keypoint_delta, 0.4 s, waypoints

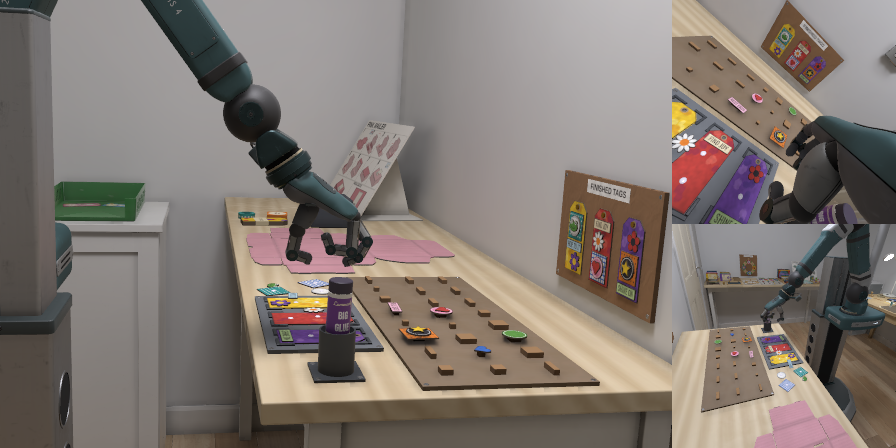R -3 241 1029, -3 100 0, 100 3 6, 26, tips 17 18 106, 16 75 108, 6 44 74. Base. Camera 343, 1 17 99, 100 -4 0

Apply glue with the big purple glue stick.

R509478406507501508506498492t500500500i500500500m500500500 B500500500
